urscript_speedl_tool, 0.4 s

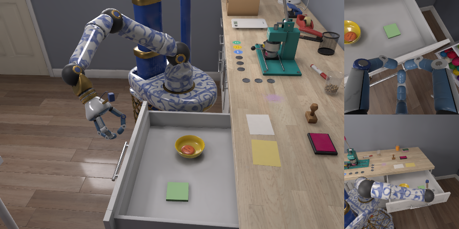R -212 643 752, 53 73 -44, -77 19 -61, 16, tips 0 -18 133, 13 8 133, -13 7 133. Camera 837, -2 59 80, 100 4 0

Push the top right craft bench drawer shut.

speedl(in_tool([-0.192, 0.086, -0.077, 0.40, 0.20, 0.04]), a=5)
rq_move(242)
set_thumb([0.000, 0.004, -0.003])
set_index([-0.003, -0.002, 0.000])
set_middle([0.004, -0.001, -0.001])
